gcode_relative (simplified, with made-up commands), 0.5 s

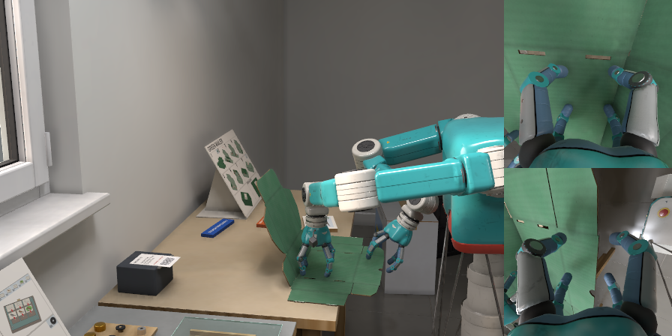R 305 -33 758, 53 -2 -85, -58 73 -37, 82, tips 0 -48 123, 47 0 123, 0 48 123, -47 0 123. L 478 99 765, 0 0 -100, 69 73 0, 78, tips 0 46 123, 45 0 123, 0 -46 123, -46 0 123. Base. Camera 280 1746 1410, 22 -95 -21, -98 -22 -1

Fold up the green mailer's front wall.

T1 G91 G1 X22.6 Y-0.7 Z19.8 A0.3 B1.0 C0.0 S82.3
T2 G91 G1 X0.0 Y0.0 Z0.0 A0.0 B0.0 C0.0 S78.2
T2 M100 (index) 1.1 0.0 0.1
T2 M100 (ring) 1.3 0.0 0.8
